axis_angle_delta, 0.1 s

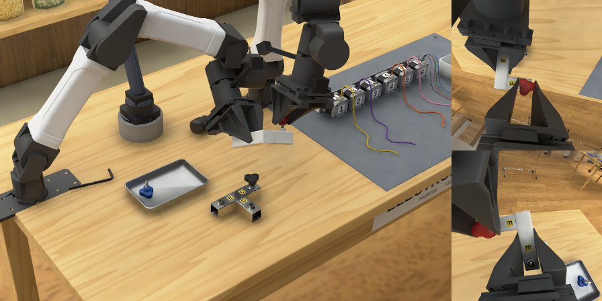R 325 61 144, 83 -31 -46, -15 -92 36, 25. L 333 121 168, 10 -30 -95, 19 94 -28, 28. Camera 1216 -700 986, -63 49 -60, 60 80 2

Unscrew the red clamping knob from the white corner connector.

right position: 0.0 0.0 0.0; rotation: 0.81 -0.30 -0.50 0.1; gripper: 1.5
left position: 0.0 -0.1 0.0; rotation: -0.56 0.32 0.76 16.2; gripper: 2.6
